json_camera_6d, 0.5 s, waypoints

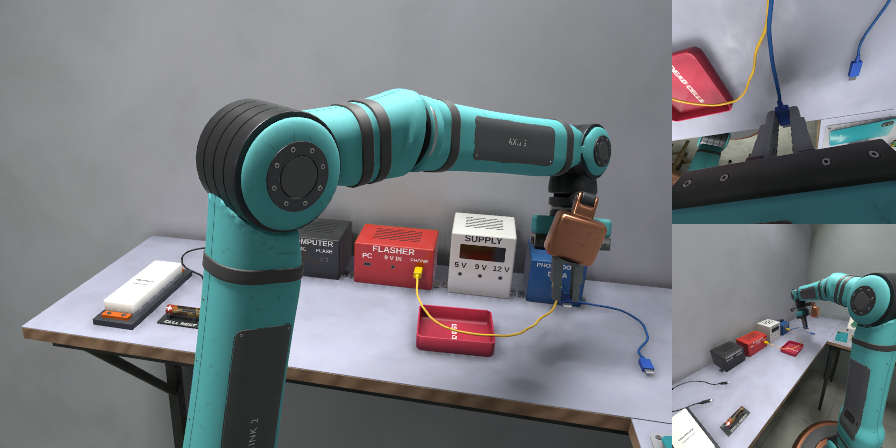R 363 110 932, -5 100 5, 99 6 -15, 16. Camera 543, 0 -93 -36
{"arm": {"position": [0.363, 0.110, 0.932], "rotation": [0.154, -0.046, 0.987, 0.987, 0.059, -0.151], "gripper": 0.016}}

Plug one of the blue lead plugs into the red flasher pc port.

{"arm": {"position": [0.334, 0.047, 0.907], "rotation": [-0.579, 0.022, 0.815, 0.794, -0.211, 0.570], "gripper": 0.000}}
